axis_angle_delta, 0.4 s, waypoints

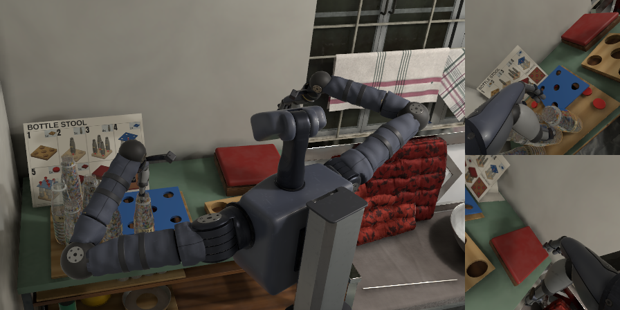R 451 -392 315, 0 0 -100, 100 0 0, 96, tips 15 -12 123, 21 106 124, 4 106 125, -13 107 122, -28 104 102. L 455 205 261, -1 0 -100, -84 54 0, 62, tips 15 -8 124, 24 -85 125, 6 -86 125, -10 -40 66, -21 -39 60. Base. Camera -759 875 1255, 65 -54 -53, -62 -79 5

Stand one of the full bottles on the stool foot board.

right position: 0.0 0.0 0.0
left position: 0.0 -0.1 -2.1; rotation: -0.78 -0.62 -0.08 0.1; gripper: 2.7; thumb: 0.0 -1.8 0.0; index: 0.0 1.7 0.0; middle: 0.0 1.7 0.0; ring: 0.0 0.0 0.0; little: 0.0 0.0 0.0
base: 0.0 0.0 0.0
